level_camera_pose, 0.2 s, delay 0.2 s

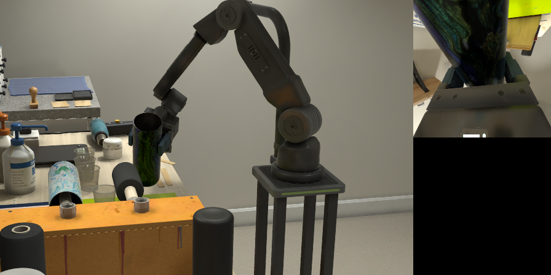R -150 530 1725, -37 42 -83, 93 23 -29, 74. Camera 1502, 0 28 96, 100 -1 0
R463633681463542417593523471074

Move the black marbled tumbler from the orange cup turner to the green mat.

R465633680462517409593510463064
